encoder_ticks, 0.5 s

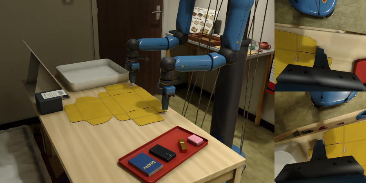R joints 2 0 93 0 -93 -3, 436 -231 35, 1 0 -100, 0 100 0, 0. L joints -8 0 93 0 -93 8, 434 167 36, 1 0 -100, -1 100 0, 0. Torso joints 757. Base. Camera 1072 1240 663, -38 -83 -40, -91 41 0
2075,2045,3110,2046,993,2018,0,1960,2046,3112,2049,990,2140,0,757,0,0,2048

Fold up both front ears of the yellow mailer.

2077,2054,3048,2051,1042,2017,1,1960,2054,3046,2049,1043,2140,0,757,0,0,2048
